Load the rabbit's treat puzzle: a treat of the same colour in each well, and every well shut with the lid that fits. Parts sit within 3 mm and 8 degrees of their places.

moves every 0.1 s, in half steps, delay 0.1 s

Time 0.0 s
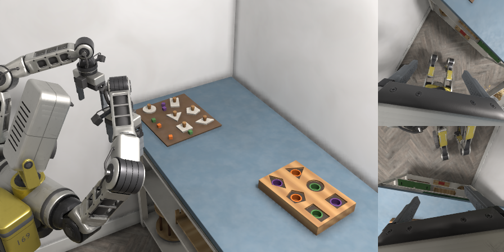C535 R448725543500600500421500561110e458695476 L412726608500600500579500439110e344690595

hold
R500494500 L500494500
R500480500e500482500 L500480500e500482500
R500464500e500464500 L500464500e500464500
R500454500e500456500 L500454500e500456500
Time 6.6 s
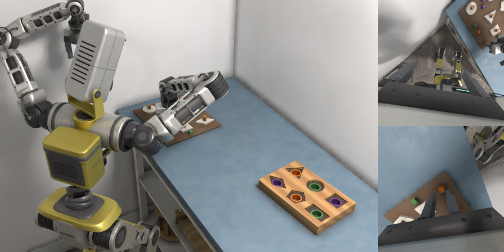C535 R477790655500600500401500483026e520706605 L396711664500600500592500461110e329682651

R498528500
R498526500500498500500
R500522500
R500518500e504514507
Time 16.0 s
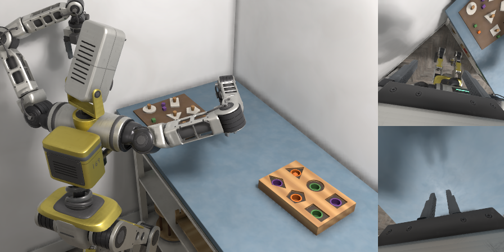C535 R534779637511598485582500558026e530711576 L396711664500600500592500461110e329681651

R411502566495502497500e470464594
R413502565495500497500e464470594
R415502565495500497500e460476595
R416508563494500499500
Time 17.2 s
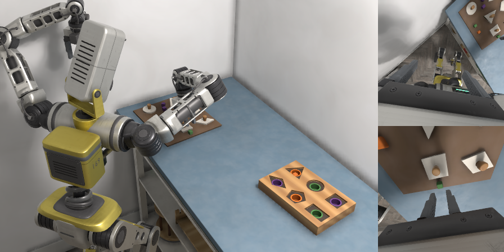C535 R498788663515596477582500557026e519714613 L396711664500600500592500461110e329681651

hold
hold
hold
R500510500505500503500
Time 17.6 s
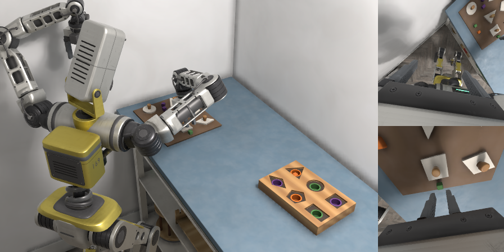C535 R498789663515596477582500557026e519714614 L396711664500600500592500461110e329681651

R500520498511500507500
R500526498511502507500
R500526500511502507500
R498526500
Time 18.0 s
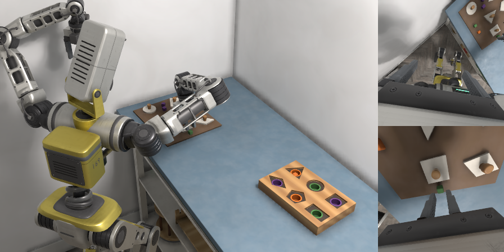C535 R498793663511598484583500556026e521716611 L396711664500600500592500461110e329681651

R500526500
R500516500
hold
hold
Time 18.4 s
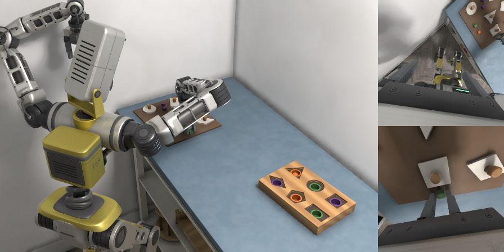C535 R498798663510598486583500556026e522718611 L396711664500600500592500461110e329681651

R500500500500500500490
hold
hold
R500500500500500500497
hold
R500500500500500500496
R500500500500500500508
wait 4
R500486500
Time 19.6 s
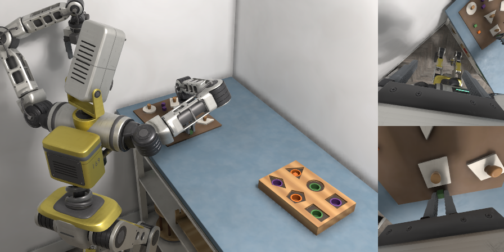C535 R498798663510598486583500556016e522718610 L396711664500600500592500461110e329681651

R500468500
R500448500e501484488
R500436500e500480485
R500432500e498476485
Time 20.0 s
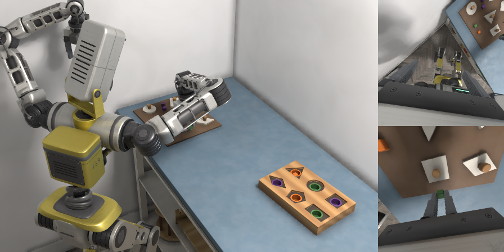C535 R498789663510598486583500556016e522715609 L396711664500600500592500461110e329681651

R500436500
R500450500
R500468500
R500486500
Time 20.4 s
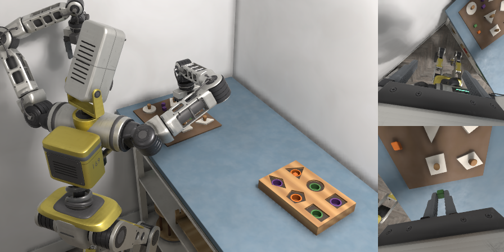C535 R498776663510598486583500556016e521710606 L396711664500600500592500461110e329681651

R500496500
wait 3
R502500499
R509496496
R518490494
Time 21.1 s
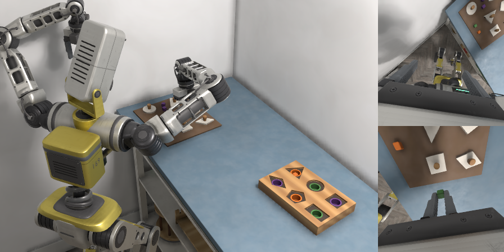C535 R498776663510598486583500556016e521709606 L396711664500600500592500461110e329681651

R527486490500502500500
R536480487500504500500e504486474
R546476483e504480468
R551470478500504500500e505480462
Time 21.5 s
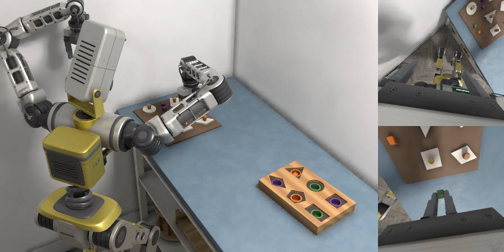C535 R504773661509598485583500555016e523708602 L396711664500600500592500462110e329682651

R557468471500506500500e506482458
R560464466500506500500e504480453
R564462460500506500500e503480449
R566458453498508500500e503482447
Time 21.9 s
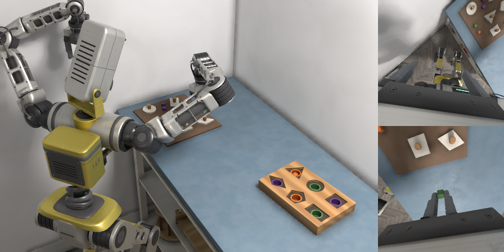C535 R516766655509599485585500552016e524704592 L396711664500600500592500462110e329682651

R565458446499510498500e502484445
R564460442500510498500e498486442
R564462436500510500500e497488439
R561464429498510500500e495490439
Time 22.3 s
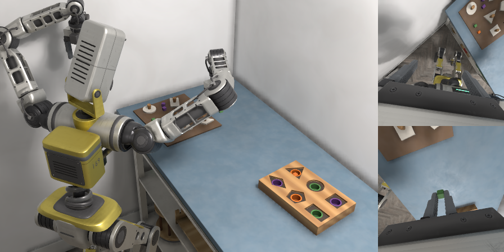C535 R531757644508599485589500546016e524700580 L396711664500600500592500462110e329682651

R556468423498510500500e495494437
R551474420498510500500e495498437
R547480419498510500500e493502436
R541488420499510498500e493508438
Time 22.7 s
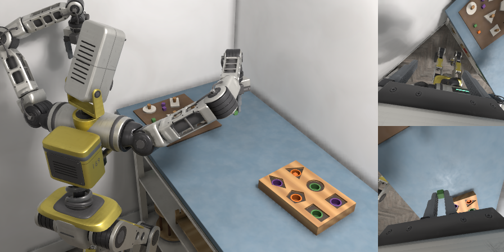C535 R544749625506599484592500538016e523700562 L396711664500600500592500461110e329681651

R534496422499508498500e493514438
R529504425498506500500e494518443
R524510430498506500500e493522445
R518516436e494528449
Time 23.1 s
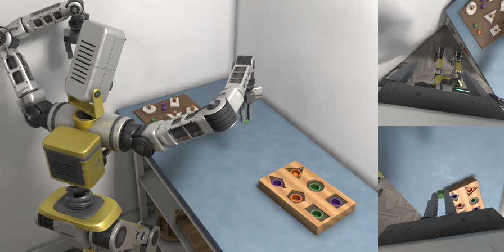C535 R552749608506599484594500533016e522704549 L396711664500600500592500461110e329681651

R512520443500500500500e495530453
R508524451500498500500e496532458
R506528458e499534465
R503530466498496500500e500534469
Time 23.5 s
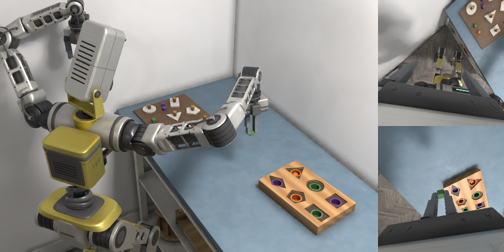C535 R554753597506599484595500533016e521709541 L396711664500600500592500461110e329682651

R499532473498492500500e499534473
R497532479500492500500e500534477
R496532484500492500500e501536480
R495532488500490500500e502534484
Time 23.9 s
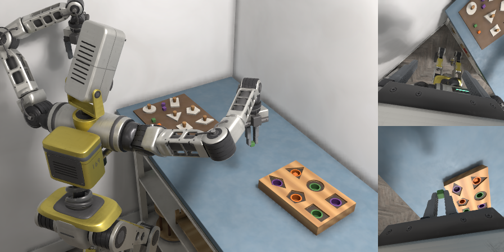C535 R554760591507598484593500537016e521717535 L396711664500600500592500462110e329682651

R493530494500488500500e503532488
R492528500500488500500e504530493
R491524502500488500500e503528495
R493522504500488500500e504524499
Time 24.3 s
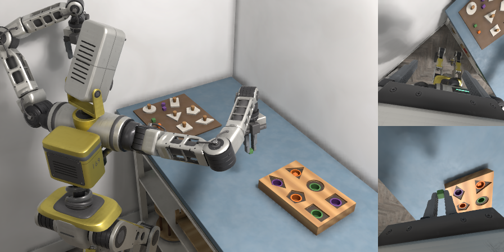C535 R552767589508598485589500545016e521726532 L396711664500600500592500462110e329682651

R492520506500488500500e506524501
R492516508500488500500e506522501
R492512508500490500500e505518503
R494512507500492500500e505514505
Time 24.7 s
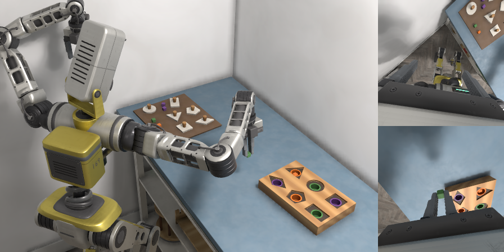C535 R551771591510599486584500554016e522730532 L396711664500600500592500461110e329681651

R497510505500494500500e503512503
R497506505500494500500e503510503
R497504503
R498502501500498500500
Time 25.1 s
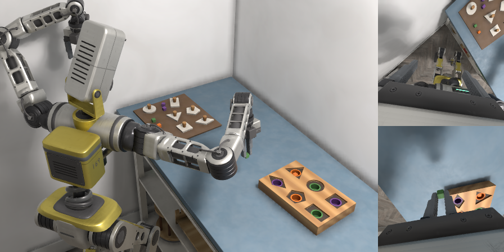C535 R550773592510598486582500557016e523732532 L396711664500600500592500461110e329682651

hold
hold
hold
R522502493
R546504483
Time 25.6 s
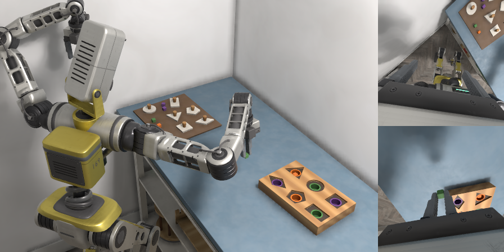C535 R550773592510598486581500558016e523732532 L396711664500600500592500461110e329682651

R570508474
R591510467
R600510463
R604510462
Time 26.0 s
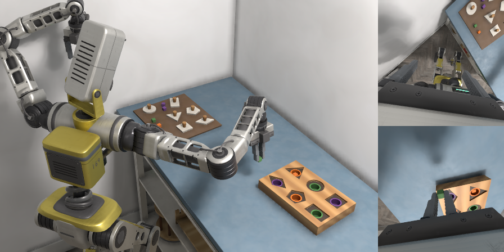C535 R567775586510599486582500558016e524732534 L396711664500600500592500461110e329682651

R604510462
R606510463
R606512463
R604514464
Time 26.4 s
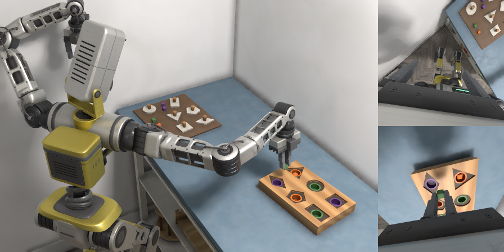C535 R587777579509599486582500558016e528735540 L396711664500600500592500461110e329682651

R586516470
R570518476
R559518480
R540522489498498500500
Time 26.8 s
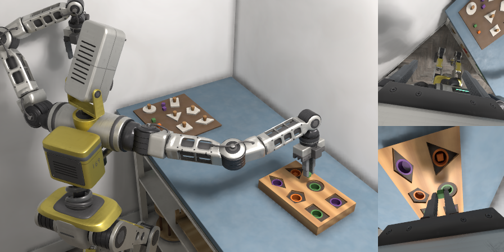C535 R607781571509599487582500558016e535742560 L396711664500600500592500461110e329682651

R522524495
R511522497
R504520499
hold
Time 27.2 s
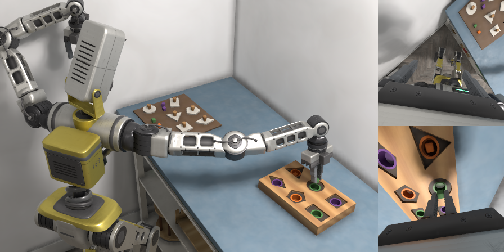C535 R612786569510598486581501558016e536742566 L396711664500600500592500461110e329682651

hold
hold
hold
hold
R496506499500502500500
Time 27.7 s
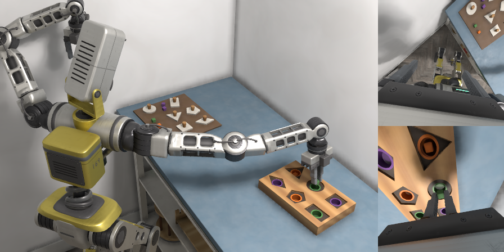C535 R612787570510598486581500558016e536742566 L396711664500600500592500461110e329682651

R494514499
R499518498500502500500
R500520500
R500516502
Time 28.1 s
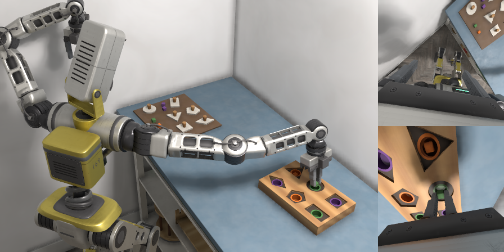C535 R611790569510598486582500557016e535744564 L396711664500600500592500461110e329682651

R500510500500500500510
R500506500500500500504
R500502500
hold
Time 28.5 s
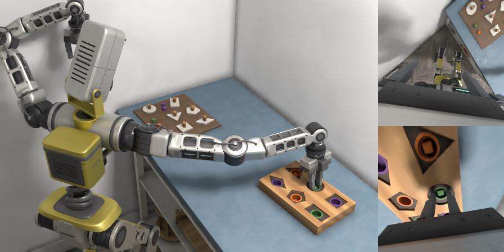C535 R611792570510598485582500557020e535745563 L396711664500600500592500461110e329682651

hold
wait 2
R500478500
R497458503
R477450519
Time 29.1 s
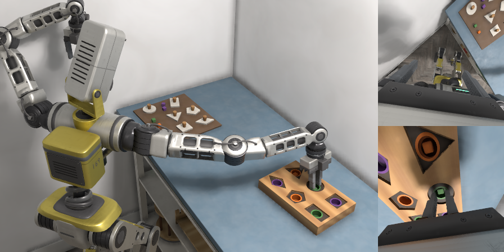C535 R611789570510598486582500557020e535743564 L396711664500600500592500461110e329682651

R457450532
R437462546500500500500
R423480561
R413496565
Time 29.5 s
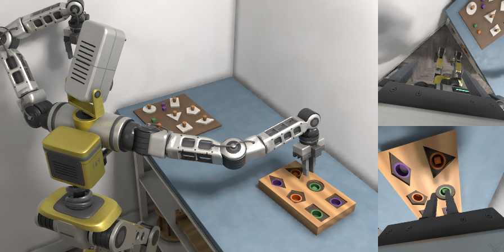C535 R601779578511598485582500557020e532740551 L396711664500600500592500461110e329682651

R411502566500502502500
R411502566500504502500
R411500566500504500505
R413502565
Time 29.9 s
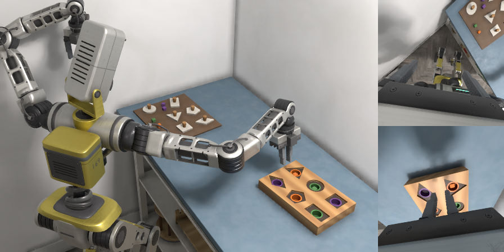C535 R584779590511598484583500556020e531737546 L396711664500600500592500462110e329682651

R413502565498502500500
R413502567498502501500
R415500567500504502500
R415500565500504500500
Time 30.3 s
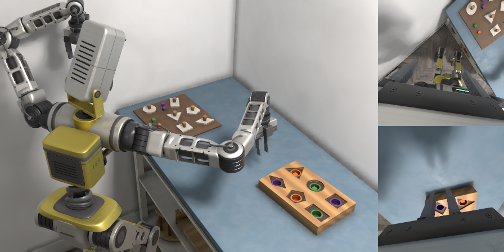C535 R565779604511598483583500555025e532739548 L396711664500600500592500461110e329682651

R415500565498502500500e514520549 Le498500500
R418502564498502500500e513514553
R421500560e512504557
R419502560498502501500e509494562 Le502500500
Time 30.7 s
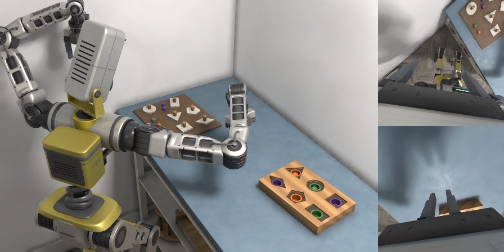C535 R545779620512598482585500553025e535743562 L396711664500600500592500461110e329681651

R418498562498504500500e507488570 Le502500500
R418498564e504490575
R416500563500502500500e500490582
R413502565498502501500e493484585 Le498502500
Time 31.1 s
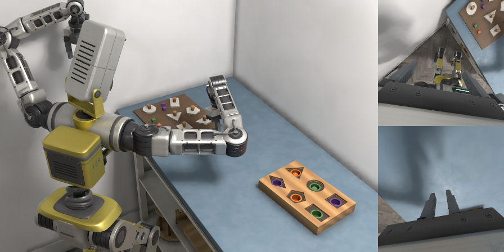C535 R529779632512597480586500552025e536742574 L396711664500600500592500461110e329681651

R415500565498504500500e486472587
R415500565e481462584
R415500565500502500500e472454586
R415500565498502500500e464448584
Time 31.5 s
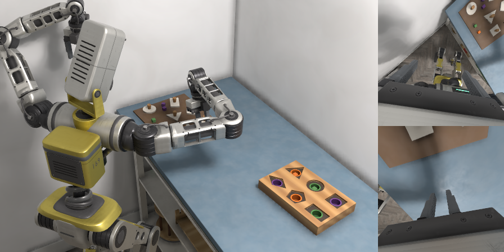C535 R510779647512597479587500550025e533736593 L396711664500600500592500462110e329681651

R415500565e454444583
R416500563500504500500e446456583
R416498563500504500500
R416500563500502500500
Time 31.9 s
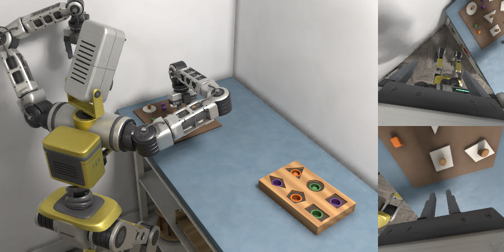C535 R489779662513596477588500548025e520724617 L396711664500600500592500461110e329681651

R415502565498502500500
R415504565
R416506563500502500500
R423514559
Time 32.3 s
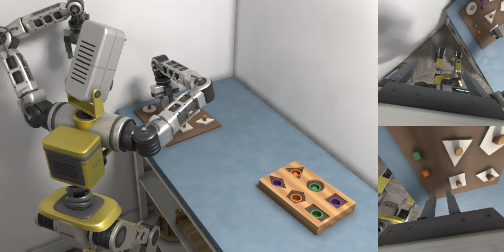C535 R473779675513596475589500546025e508725630 L396711664500600500592500461110e329681651

R431524553
R451530537
R477530519
R494526507
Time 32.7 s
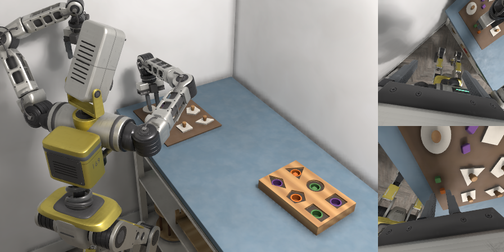C535 R458784686513596475589500546025e492728640 L396711664500600500592500461110e329681651

R500524502
R500516500
hold
hold
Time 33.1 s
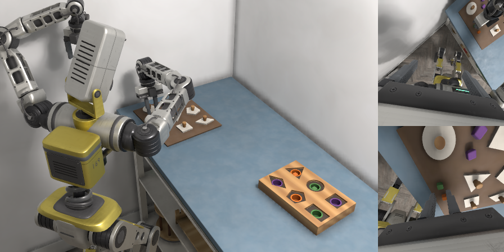C535 R457789687512596476589500546025e491731641 L396711664500600500592500461110e329681651

hold
hold
R500514498
R501526496500502500500
R500530498
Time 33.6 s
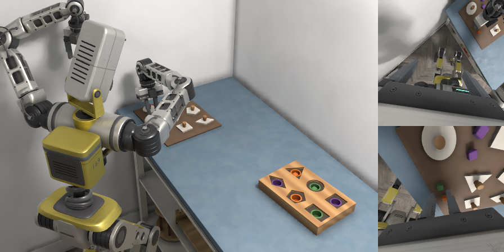C535 R457791687512596476589500546025e492731641 L396711664500600500592500461110e329681651

R500528500
R500524500
R500520500
R500512500
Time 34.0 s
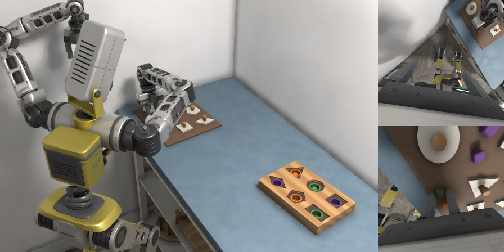C535 R458797686512596475589500545025e492735641 L396711664500600500592500461110e329681651

hold
hold
R500500500500500500490
hold
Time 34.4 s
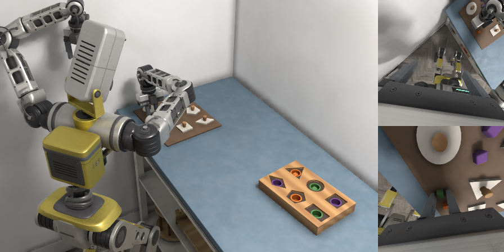C535 R458798686512596475589500545016e492735642 L396711664500600500592500461110e329681651

hold
R500500500500500500497
hold
R500500500500500500496
R500500500500500500508
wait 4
R500478498
R503454495
R519434482
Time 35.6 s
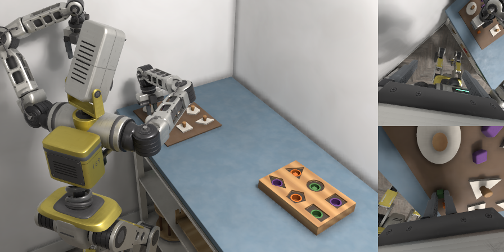C535 R458796686512596475589500545016e492734641 L396711664500600500592500461110e329681651

R536426464
R555440446e566458453
R567464430
R575484424
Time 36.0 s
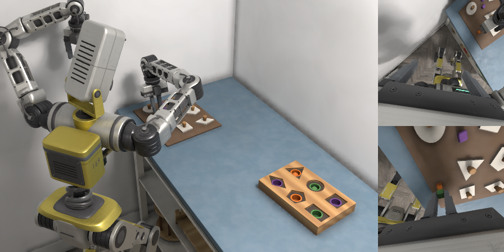C535 R467781677512596476589500545016e506725631 L396711664500600500592500461110e329681651

R577494423498498500500
R578498421
R578502421498498500500
R578502421
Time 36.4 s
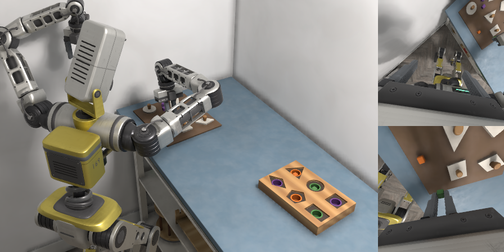C535 R481779662513596476589500546016e519724618 L396711664500600500592500461110e329681651

R578500421498498500500
R578500421498496500500
R577500423e536510400
R577500423500498500500e526510395
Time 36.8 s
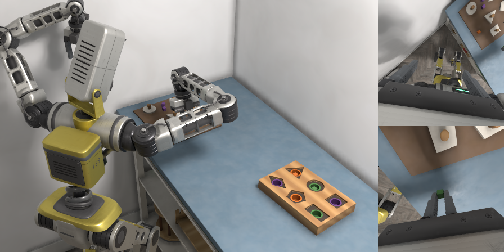C535 R501780642513596476588500548016e533727592 L396711664500600500592500461110e329682651

R575500422500498500500
R575500422498496500500
R577500423
R577500423
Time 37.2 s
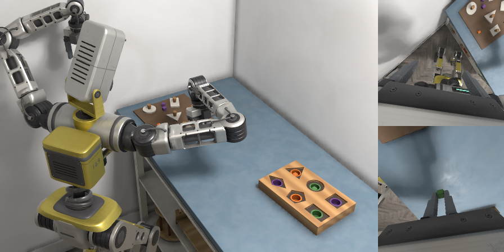C535 R515780627513596476587501550016e535731574 L396711664500600500592500461110e329682651

R577500423500498500500
R577498423
R575500424500496498500
R564500434
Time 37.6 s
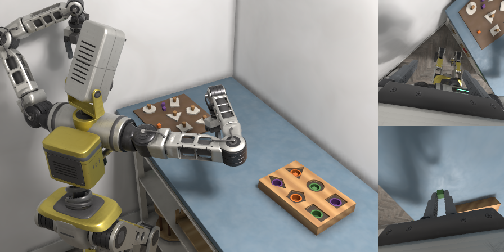C535 R532780610513596476586501551016e533738553 L396711664500600500592500461110e329682651

R555500444498498500500e481512452
R552500449e484506459
R560500441e478506455
R570500429500498498500e473506452
